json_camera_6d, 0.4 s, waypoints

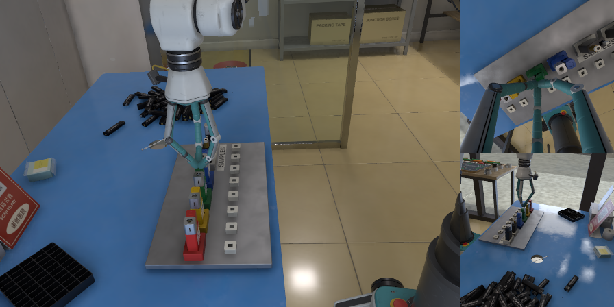R -66 18 762, 6 84 53, 89 -29 36, 0, tips 0 -4 199, 4 3 199, -4 3 199. Base. Camera 538, -6 -84 -54
{"arm": {"position": [-0.066, 0.018, 0.762], "rotation": [-0.456, -0.451, 0.767, 0.888, -0.291, 0.357], "gripper": 0.000, "thumb": [0.000, -0.004, 0.199], "index": [0.004, 0.003, 0.199], "middle": [-0.004, 0.003, 0.199]}, "base": [0.000, 0.000, 0.000]}

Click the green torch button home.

{"arm": {"position": [-0.060, 0.040, 0.785], "rotation": [-0.457, -0.452, 0.766, 0.887, -0.293, 0.356], "gripper": 0.000, "thumb": [0.000, 0.001, 0.197], "index": [-0.004, -0.002, 0.196], "middle": [0.003, -0.001, 0.196]}, "base": [0.000, 0.000, 0.000]}
